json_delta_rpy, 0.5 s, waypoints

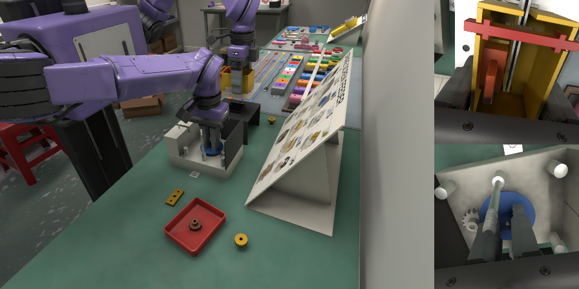R 465 -43 848, 0 0 -100, -100 0 0, 17. L 485 141 947, 0 0 -100, 0 100 0, 64. Base. Camera 729 -513 1244, -37 71 -60, 90 43 -5

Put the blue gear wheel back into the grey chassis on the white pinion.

{"right": {"position": {"x": -0.4, "y": -0.3, "z": 32.1}, "grip": 0.36}, "left": {"position": {"x": 0.1, "y": 0.0, "z": 1.0}, "rotation": {"roll": 0.0, "pitch": 0.2, "yaw": 0.0}, "grip": 0.58}}
